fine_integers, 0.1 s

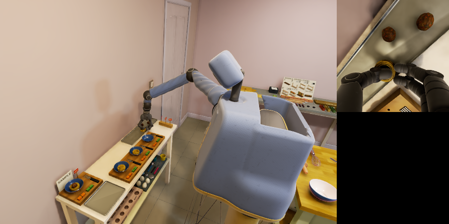R 786 -509 18, 6 5 -100, -78 -62 -8, 2, tips 0 -13 158, 15 12 160, -15 12 160. Base. Camera 74 839 994, 30 -84 -46, -93 -36 5
78631,-50907,1788,-27590,13356,-528,244,0,-1310,15799,1517,1181,15985,-1517,1188,15970,0,0,0

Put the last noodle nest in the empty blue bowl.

78648,-50899,1803,-27585,13355,-526,4,0,-1035,15621,1517,874,15809,-1517,920,15855,-2,-2,1
